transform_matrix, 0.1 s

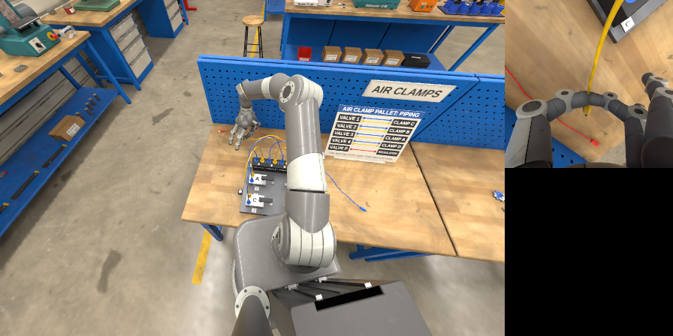R 695 45 91, -18 5 -98, -49 86 14, 0, tips 0 -11 158, 30 94 177, 0 5 160, -30 95 177. Base. Camera 7 144 890, 51 -10 -85, -19 -98 0
matrix: -0.852 -0.490 -0.184 0.695 -0.506 0.861 0.051 0.045 0.134 0.137 -0.982 0.091; gripper: 0.000; thumb: 0.000 -0.011 0.158; index: 0.030 0.094 0.177; middle: 0.000 0.005 0.160; ring: -0.030 0.095 0.177
base: 0.000 0.000 0.000

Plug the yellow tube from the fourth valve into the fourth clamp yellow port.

matrix: -0.930 -0.290 -0.225 0.693 -0.326 0.935 0.140 -0.015 0.169 0.204 -0.964 0.109; thumb: 0.000 0.012 0.141; middle: 0.000 -0.029 0.130; ring: -0.030 0.094 0.176
